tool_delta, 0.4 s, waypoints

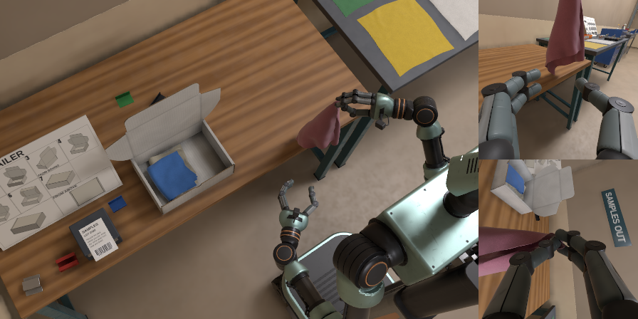R 380 1341 725, -96 20 18, -15 -96 25, 0, tips 0 -4 146, 12 4 148, -12 4 147. L 288 1561 536, 25 9 96, 97 0 -25, 50, tips 0 34 145, 12 -33 146, -12 -33 147. Base. Camera 2476, 6 93 37, 100 -6 0

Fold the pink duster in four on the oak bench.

R502501500500499526501t500511495i500489495m500492496 L500500500500500500501t500499500i500501500m500501500 B500500500
